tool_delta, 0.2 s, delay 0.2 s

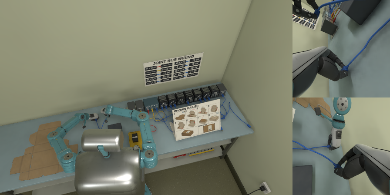R -409 1336 895, 12 98 18, -83 0 55, 3, tips 16 34 124, 16 60 125, 6 45 63. L -557 1460 939, -14 94 30, -90 0 -44, 2, tips 15 -34 124, 17 -60 126, 7 -43 67. Base. Camera 1492, -4 78 63, 100 5 0

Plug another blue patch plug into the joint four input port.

R476498456501500504497t501515495i502484494m500500501 L480494443500500501498t503482494i502517493m500499496 B500500500
